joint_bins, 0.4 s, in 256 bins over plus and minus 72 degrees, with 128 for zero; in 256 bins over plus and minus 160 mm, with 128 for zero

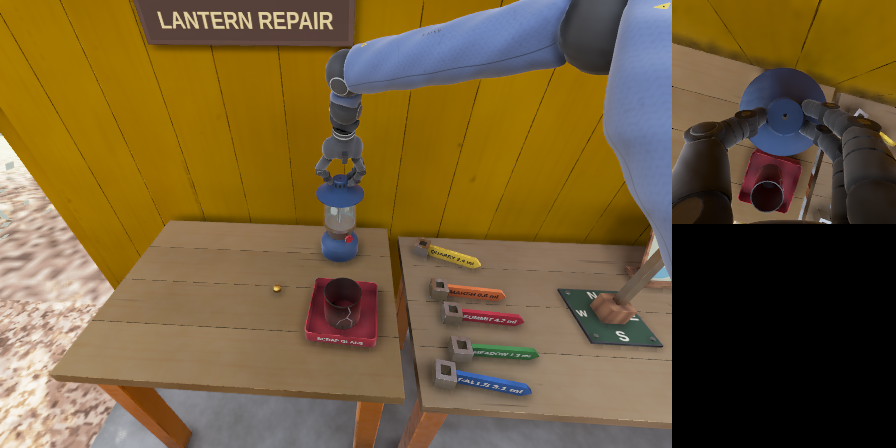R joints 111 10 -118 80 -59 7 -120, 968 61 314, 34 7 -94, 22 -98 1, 41, tips 0 -32 176, 15 32 178, -15 31 178. Torso joints 734. Camera 145 4 801, 77 7 -63, 8 -100 0

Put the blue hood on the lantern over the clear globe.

127 128 128 128 129 127 128 44 128 128 128 128 128 128 128 128 128 128
